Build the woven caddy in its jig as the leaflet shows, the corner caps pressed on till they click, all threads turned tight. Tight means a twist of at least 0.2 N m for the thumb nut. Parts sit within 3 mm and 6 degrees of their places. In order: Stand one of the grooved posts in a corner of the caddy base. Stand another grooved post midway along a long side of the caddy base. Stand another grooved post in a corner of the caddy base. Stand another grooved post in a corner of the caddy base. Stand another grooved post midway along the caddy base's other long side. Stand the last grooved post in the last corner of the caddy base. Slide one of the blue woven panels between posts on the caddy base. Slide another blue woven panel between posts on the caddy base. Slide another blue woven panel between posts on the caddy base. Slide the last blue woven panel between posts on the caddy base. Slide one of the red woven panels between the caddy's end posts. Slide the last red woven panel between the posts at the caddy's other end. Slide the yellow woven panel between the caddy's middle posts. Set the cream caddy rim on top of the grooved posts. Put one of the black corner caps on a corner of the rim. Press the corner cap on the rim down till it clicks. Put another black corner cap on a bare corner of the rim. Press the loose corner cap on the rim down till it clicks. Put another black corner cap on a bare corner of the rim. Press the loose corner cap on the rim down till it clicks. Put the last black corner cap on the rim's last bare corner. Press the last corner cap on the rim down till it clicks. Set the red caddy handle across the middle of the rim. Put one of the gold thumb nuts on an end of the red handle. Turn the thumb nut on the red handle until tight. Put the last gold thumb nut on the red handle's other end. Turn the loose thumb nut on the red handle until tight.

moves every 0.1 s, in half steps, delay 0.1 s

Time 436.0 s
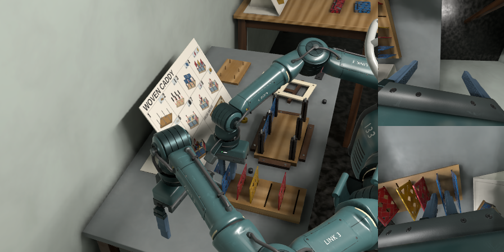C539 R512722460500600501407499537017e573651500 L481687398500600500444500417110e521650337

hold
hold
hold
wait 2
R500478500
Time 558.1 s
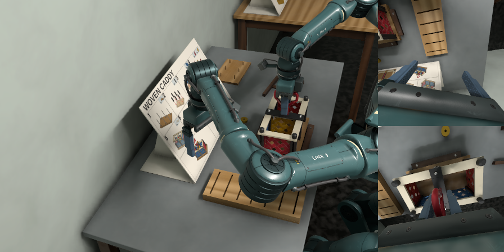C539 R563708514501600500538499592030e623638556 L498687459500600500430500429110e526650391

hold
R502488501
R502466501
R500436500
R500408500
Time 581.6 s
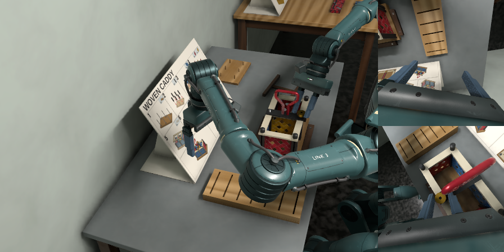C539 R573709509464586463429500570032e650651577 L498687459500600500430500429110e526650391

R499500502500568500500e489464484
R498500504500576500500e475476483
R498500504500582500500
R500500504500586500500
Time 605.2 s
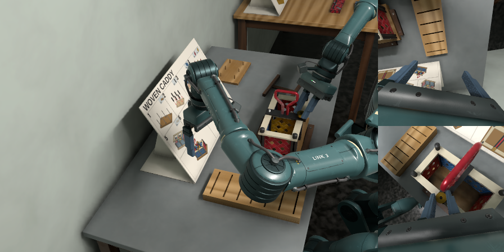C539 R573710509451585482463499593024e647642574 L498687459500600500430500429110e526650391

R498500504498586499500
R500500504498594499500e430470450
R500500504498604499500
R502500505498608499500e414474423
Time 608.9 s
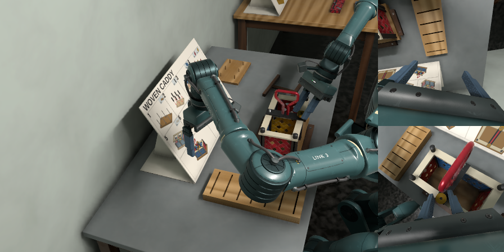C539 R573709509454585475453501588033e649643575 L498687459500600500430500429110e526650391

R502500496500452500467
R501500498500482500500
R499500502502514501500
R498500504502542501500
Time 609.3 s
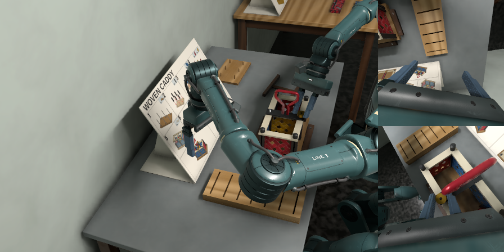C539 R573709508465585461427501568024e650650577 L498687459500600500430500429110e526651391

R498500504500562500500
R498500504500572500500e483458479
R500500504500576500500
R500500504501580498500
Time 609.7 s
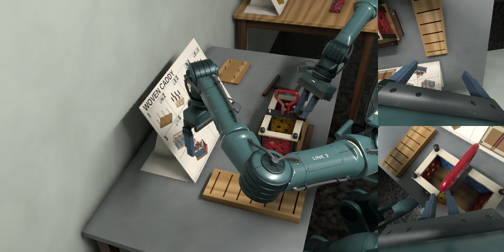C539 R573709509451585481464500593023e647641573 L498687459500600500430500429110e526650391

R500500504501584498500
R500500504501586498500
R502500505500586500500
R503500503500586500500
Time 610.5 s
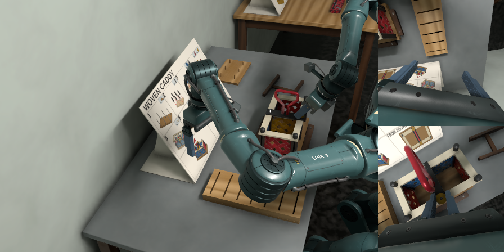C539 R573709511462585536569500573023e624635554 L498687459500600500430500429110e526650391

R503498499498544499500
R500498500498524499500
R500500500500510500500
hold
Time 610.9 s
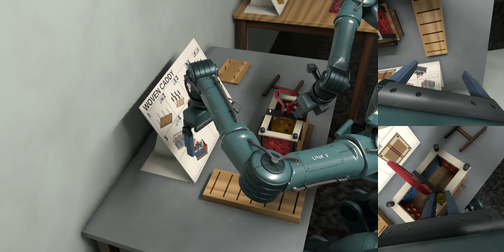C539 R573709511476585547589500546023e618635548 L498687459500600500430500429110e526650391

hold
R500498500500514500500
R502498501500528500500
R502498501500536500500
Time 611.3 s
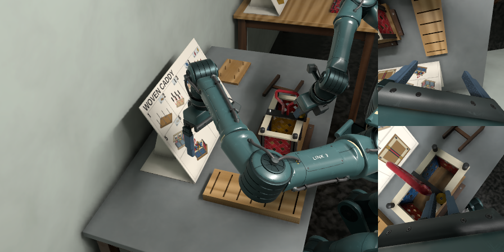C539 R574709511478585548591500542023e617635547 L498687459500600500430500429110e526650391

R503498499500534500500
R501498498500522500500
hold
hold
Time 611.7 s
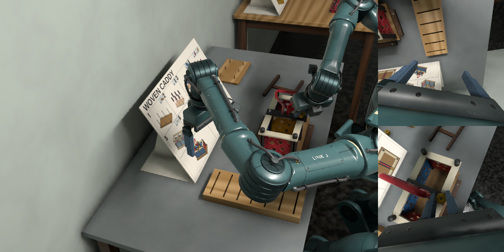C539 R574709511489585551598500521023e615636544 L498687459500600500430500429110e526650391

R500498500500516500500
R502498501500530500500
R502498501500536500500
R502498501500534500500
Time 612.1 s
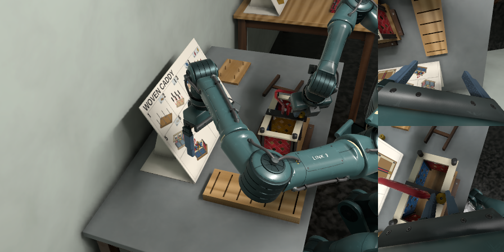C539 R574709511495585552599500511023e614637543 L498687459500600500430500429110e526650391

R500498500500522500500
hold
hold
R500498500499486502510
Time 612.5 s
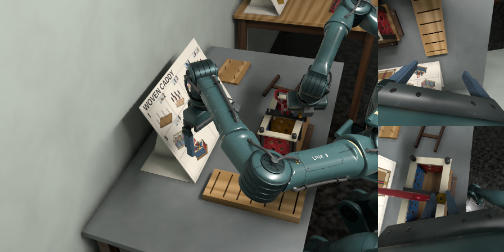C539 R574709511503585552600500495023e612638541 L498687459500600500430500429110e526650391

R500498500499468502500
R497500501500442500500
R496502500500420500500
R494500498500402500500e544486550
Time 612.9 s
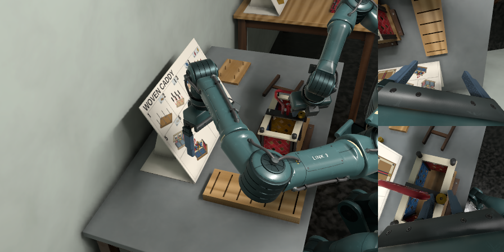C539 R574709511491585552599500517033e614636544 L498687459500600500430500429110e526650391

R495500496500394500500
R497500497500392500500
R497502497500392500500e578512577
R497500497500398500500
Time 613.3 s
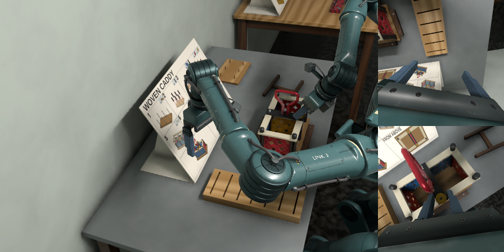C539 R573709510459585532562500578033e625635556 L498687459500600500430500429110e526650391

R498500495500406500500
R500500496500428500500e559520545
R501500498500454500467
R500500500500488500500
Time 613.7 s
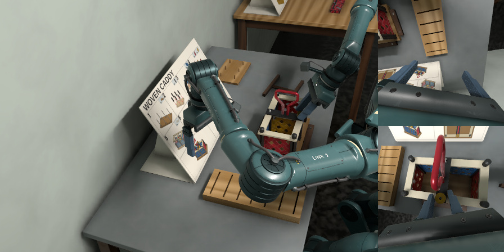C539 R573709510448585499498500600031e642640570 L498687459500600500430500429110e526650391

R499502502500520500500
R498502504501552498500
R500502504501574498500e437476449
R499502506500590500500
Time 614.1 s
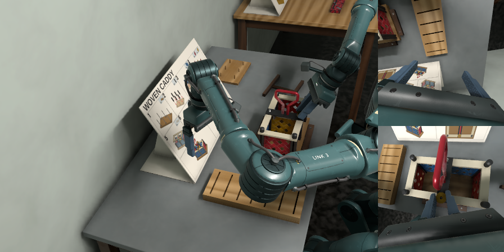C539 R573709510448585505510500599023e638639568 L498687459500600500430500429110e526650391

R502500505500598500500
R502500505500596500500
R503500503500588500500e443492436
R503500503500570500500
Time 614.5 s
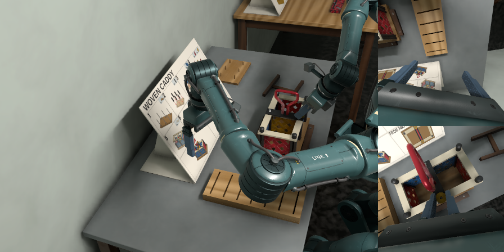C539 R573709510464585538572500569023e622635552 L498687459500600500430500429110e526650391

R503500503502550501500
R502500501500528500500
R502500501
hold
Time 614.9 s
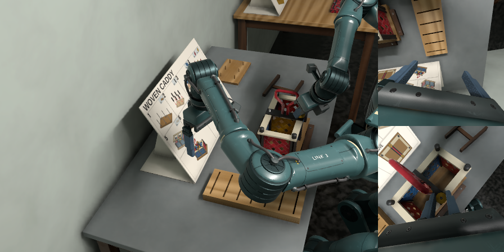C539 R573709511476585547589500546024e618635548 L498687459500600500430500429110e526650391

hold
R502500501500516500500
R502500501500530500500
R504500502500538500500
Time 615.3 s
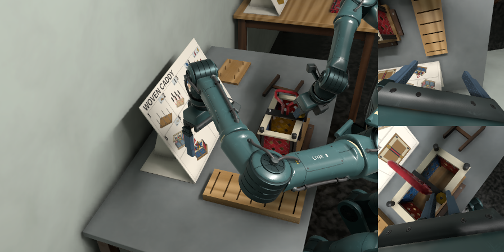C539 R573709511478585547590500543024e618635547 L498687459500600500430500429110e526650391

R504500502500538500500
R502500501500524500500
hold
R500500500500502500500
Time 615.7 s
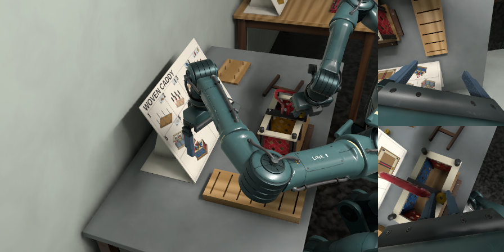C539 R574709511489585551598500521024e615636544 L498687459500600500430500429110e526650391

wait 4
R502502501
hold
hold
R502502501500500500510
R502502501500500500509
hold
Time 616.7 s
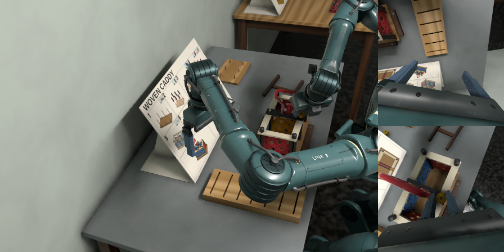C539 R574709511490585551598500520033e615636544 L498687459500600500430500429110e526650391

hold
R503490493
R510474482
R525456467
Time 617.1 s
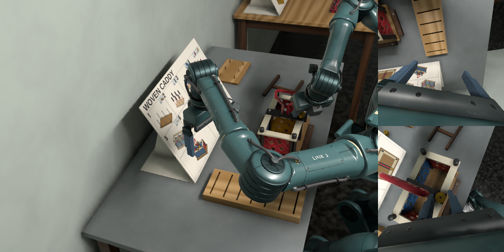C539 R575707509489585551598500520033e615635544 L498687459500600500430500429110e526650391

R546444455
R548434455e523438468
R532428472e534430471
R514430489e541434476
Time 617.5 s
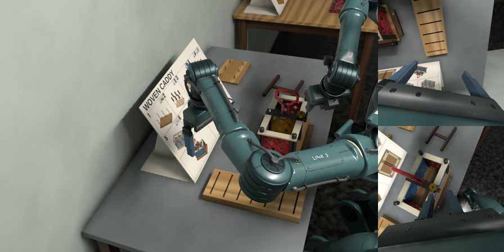C539 R582696502489585551598500521033e617628540 L498687459500600500430500429110e526650391

R505444498e535454485
R500460500
R497474501
R499484502
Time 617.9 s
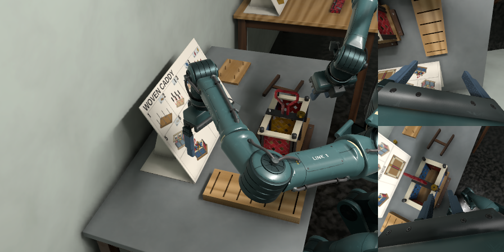C539 R583685501489585551598500520033e624618536 L498687459500600500430500429110e526651391

R500492500
hold
hold
hold
B502500504
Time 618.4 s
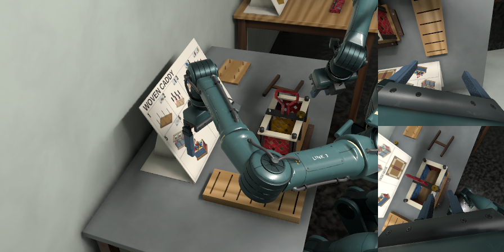C539 R583684501489585551598500520033e625617537 L498687459500600500430500429110e526651391

B508499515
B517497532
B526496548
B533495561
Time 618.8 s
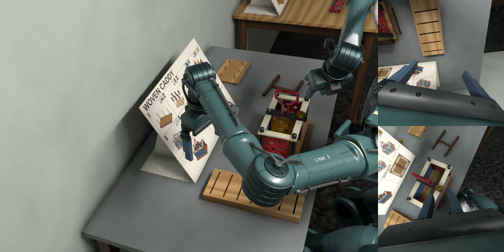C539 R576684501485585550596500528033e615617540 L494687452500600500435500424110e528651387

B537495569
B538495572
B537495570
B534496563
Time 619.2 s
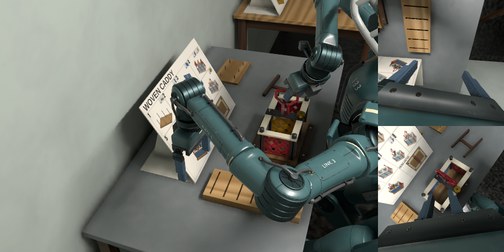C539 R559684499476585546588500547033e589617544 L488687434500600500452500412110e534651377

B528496553
B520497538
B511498521
hold
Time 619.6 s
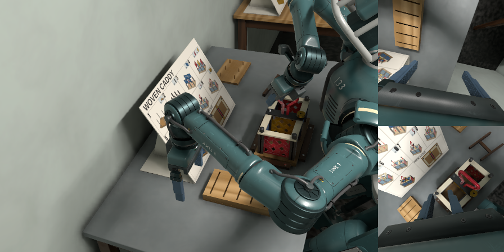C539 R548684496471585543582500557033e573617545 L486687423500600500463500407110e538651372

hold
hold
hold
hold
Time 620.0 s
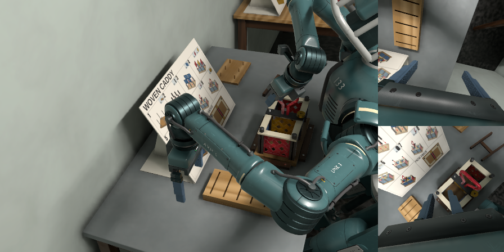C539 R548684496470585543582500557033e573617545 L486687424500600500463500407110e538651372

R497500507499494497509
R491500516498486495500
R484502526498476490500
R481502533498468488500
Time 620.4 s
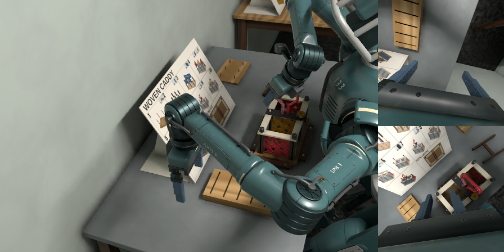C539 R547684498470586540578499562042e573618547 L486687424500600500463500407110e538651372

R479500539499464487500
R479500539497464486500
R479502539497464486500
R479502539497464486500
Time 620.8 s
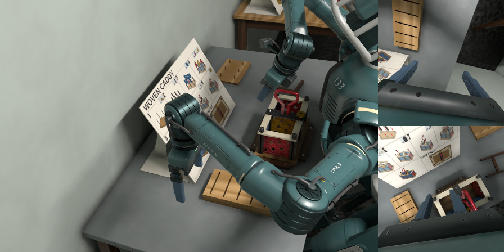C539 R543684506470590531560493580042e573622560 L486687424500600500463500407110e538651372

R480502537499464487500
R480500537499464487500
R480500537497462486500
R479500539497462486500
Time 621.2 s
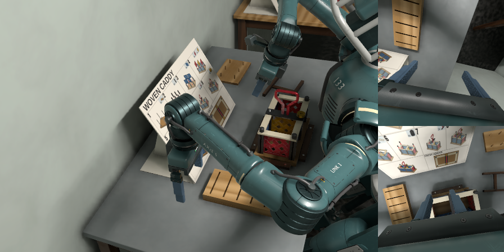C539 R538684515473594521533489594042e576630575 L486687423500600500463500407110e538651372

R481502540497464488500
R481502538497464488500
R481500538497464486500
R481500540499464487500
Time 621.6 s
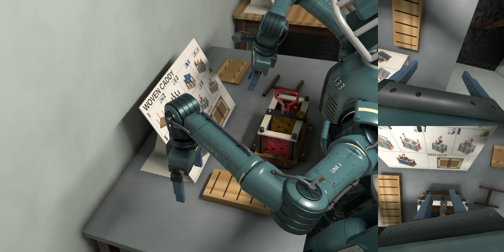C539 R534685523478597512506489599042e579636584 L486687424500600500463500407110e538651372

R481500540499464487500
R481500540497464486500
R481500538497462486500
R482502540497462486500
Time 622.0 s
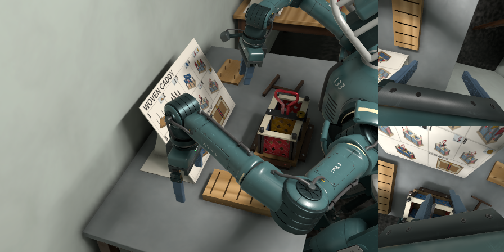C539 R530685530484599506483491598042e580640588 L486687424500600500463500407110e538651372

R482502540498464488500
R482502542497464488500
R482508551496462489500
R482516562494462493500
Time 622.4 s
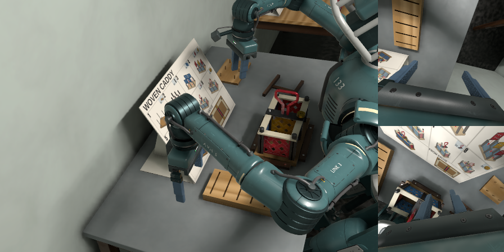C539 R527685538493600501457496590042e581645591 L486687423500600500463500407110e538651372

R483528575492464499500e531530535
R482538586488466503500
R486546592485468509500
R490550594484472511500
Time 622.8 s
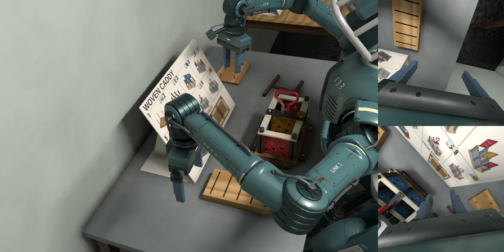C539 R523692555494600492436502577042e587651598 L486687423500600500463500407110e538650372

R490552594484476513500
R490554594483478514500
R490554594483478514500
R491552592483478514500
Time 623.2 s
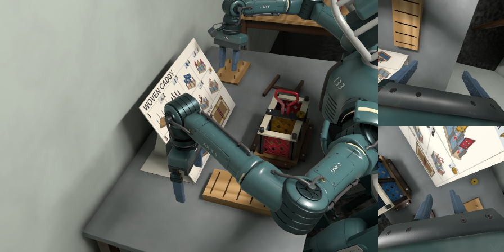C539 R521704577487596476422505562042e600664607 L486687424500600500463500407110e538650372

R480554587482478516500
R466556579482476516500
R440556557480476515500
R418552532480476515500
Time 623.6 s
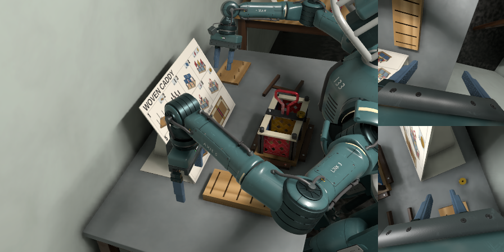C539 R516714592483591463413504550042e601670608 L486687424500600500463500407110e538650372

R415542511485478515500
R426534500488482512500
R445530496492488508500
R465530496496494505500
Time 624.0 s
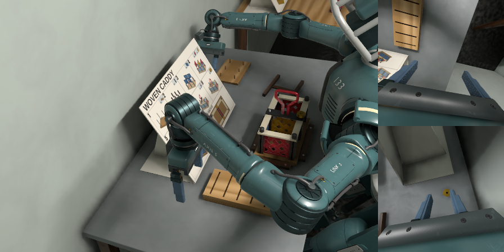C539 R500723594481584450407501537042e584675597 L486687424500600500463500407110e538650372

R484524497
R494516499
R498508499
R498504499
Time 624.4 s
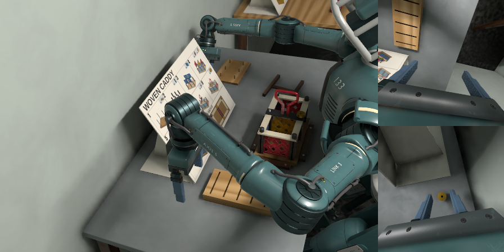C539 R497727594481584449407500536042e576677591 L486687424500600500463500407110e538650372

hold
R500500500
hold
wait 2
R501506498500494500500
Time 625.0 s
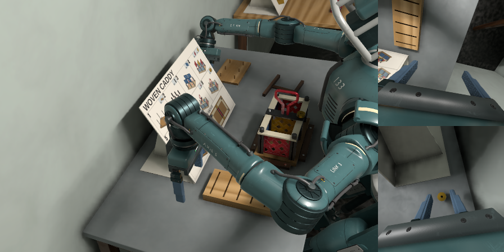C539 R497728594481584449407500536042e576677591 L486687424500600500463500407110e538650372

R502512496500490500500
R501524494500490500500
R502532496500492500500
R501534498
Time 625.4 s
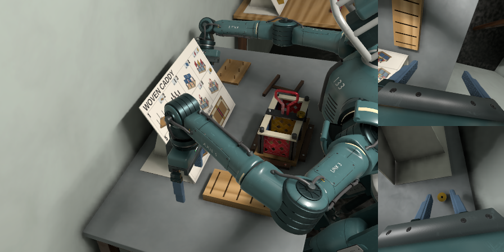C539 R497731593484584448405500530042e572679587 L486687423500600500463500407110e538650372

R500528500
R500520500
R500512500
hold
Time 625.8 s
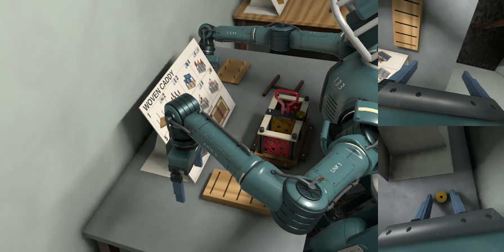C539 R498736593484584448404500529042e571680584 L486687424500600500463500407110e538650372

hold
R500500500
R500500500500500500460
R500500500500500500460
R500500500500500500460
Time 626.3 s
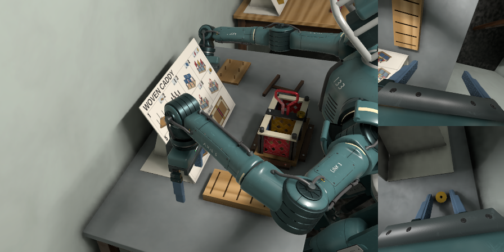C539 R498736593484584448404500529032e571681584 L486687424500600500463500407110e538650372

hold
hold
hold
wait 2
R500478500
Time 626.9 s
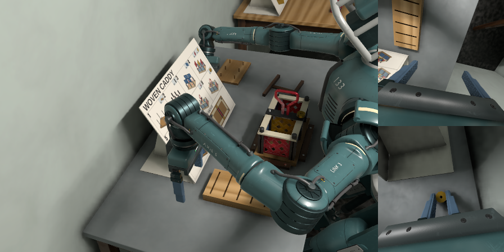C539 R498736593484584448404500529024e571681584 L486687424500600500463500407110e538650372

R503456499
R510446498500494500500
R520452494498486499500
R535464489498476499500
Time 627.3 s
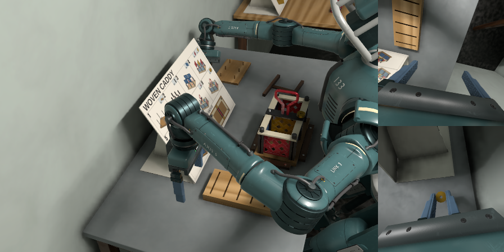C539 R499728593486584447403500526024e574678588 L486687424500600500463500407110e538650372

R548474486500466500500
R557482485500462500500
R557484484500460500500
R559484484500460500500
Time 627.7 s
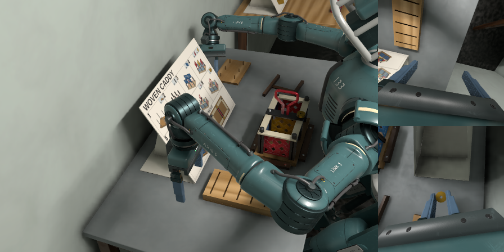C539 R510723589500584445400500499024e581676595 L486687424500600500463500407110e538650372

R559484484500460500500
R559484484498460499500
R558482486498460499500e527490518
R557482485500460500500e527484518
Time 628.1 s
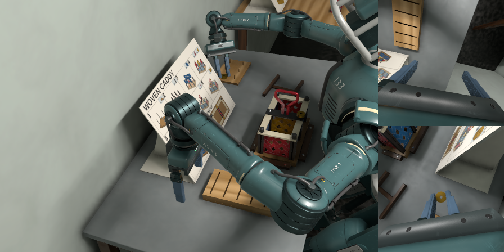C539 R521720587514584447403500474024e586676599 L486687424500600500463500407110e538650372

R557482485500462500500e525488517
R553482484500462500500e522492514
R547484481500460500500e513480510
R542486475501460498500e508468506
